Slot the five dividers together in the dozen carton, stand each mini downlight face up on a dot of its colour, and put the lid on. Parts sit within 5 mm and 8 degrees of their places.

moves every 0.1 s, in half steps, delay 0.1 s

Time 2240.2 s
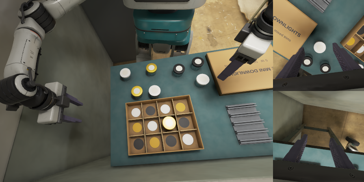C566 R416625279500600500491500600063e398566352 L565609311499600500436499423080e635547340

L506482496
hold
hold
hold
L494516504
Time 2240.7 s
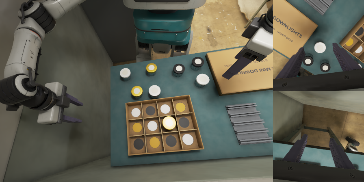C566 R416625279500600500491500600063e398566352 L566606310500600500436500423080e635546340

L486534510
L478554518
L470570525e490502482
L466584529e484502474
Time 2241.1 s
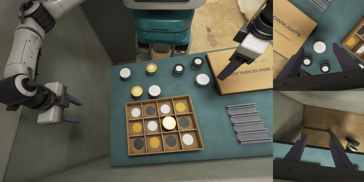C566 R416625279500600500491500600063e398566352 L564613312500600500436500423080e634547338

L466590529e475506464
L472586524e477512464
L478574518e479514468
L488556510e486514478
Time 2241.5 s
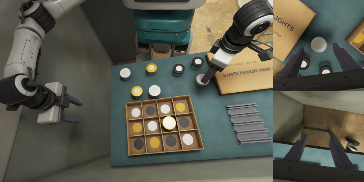C566 R416625279500600500491500600063e398566352 L557632318501600500436500423080e629548331

L494540504
L498520502
hold
hold
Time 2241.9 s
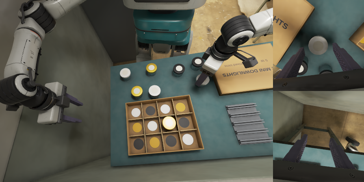C566 R416625279500600500491500600063e398566351 L555641320500600500436500423080e626550327

L500500500
L500498498
L506486496
L512468492
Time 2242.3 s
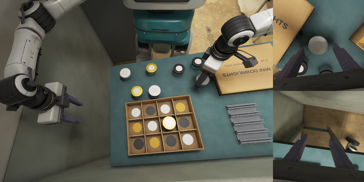C566 R416625279500600500491500600063e398566352 L555640320500600500436500423080e626550327

L518446486
L524430480
L528414476
L530406473e523484536
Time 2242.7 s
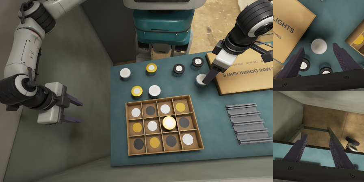C566 R416625279500600500491500600063e398566352 L559627316500600500436500423080e631549333

L530412475e512482528
L526426480
L518446484
L512464490
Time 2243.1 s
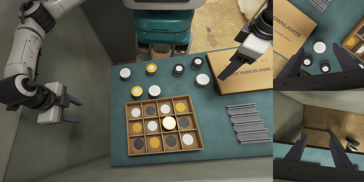C566 R416625279500600500491500600063e398566352 L565609311499600500436500423080e635546340

L506480494
hold
hold
hold
hold
